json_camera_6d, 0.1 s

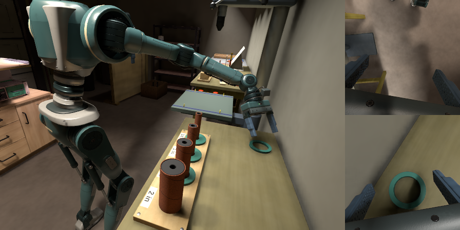R 357 64 699, 21 95 -24, -93 11 -36, 100. L -267 -314 1023, -6 90 43, -81 -29 52, 110. Base. Camera 408, 6 -90 -43
{"right": {"position": [0.357, 0.064, 0.699], "rotation": [0.315, -0.297, -0.901, -0.926, 0.112, -0.360], "gripper": 0.100}, "left": {"position": [-0.267, -0.314, 1.023], "rotation": [-0.590, 0.314, -0.744, -0.806, -0.293, 0.515], "gripper": 0.110}, "base": [0.000, 0.000, 0.000]}

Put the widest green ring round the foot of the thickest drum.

{"right": {"position": [0.356, 0.080, 0.704], "rotation": [0.314, -0.297, -0.902, -0.926, 0.112, -0.359], "gripper": 0.094}, "left": {"position": [-0.267, -0.314, 1.023], "rotation": [-0.590, 0.314, -0.744, -0.805, -0.292, 0.515], "gripper": 0.110}, "base": [0.000, 0.000, 0.000]}
